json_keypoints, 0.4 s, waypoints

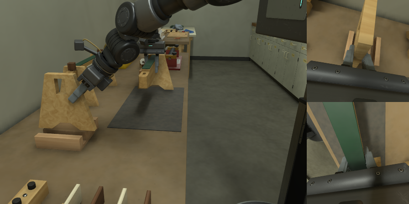R 538 -257 141, 0 0 -100, 97 -24 0, 30. L 795 102 153, 69 -17 -71, -24 -97 -1, 20. Camera 642 810 395, -10 -93 -35, -99 10 0
{"right": {"points": [538.1, -257.1, 260.6, 513.7, -251.5, 140.6, 562.1, -263.3, 140.6]}, "left": {"points": [713.0, 121.7, 238.4, 790.6, 82.6, 153.3, 800.1, 121.1, 153.5]}}

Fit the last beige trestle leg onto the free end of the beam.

{"right": {"points": [537.0, -256.5, 263.3, 527.2, -255.0, 143.3, 546.6, -259.7, 143.3]}, "left": {"points": [570.8, 49.5, 240.1, 651.0, 19.6, 155.4, 655.8, 39.0, 155.4]}}
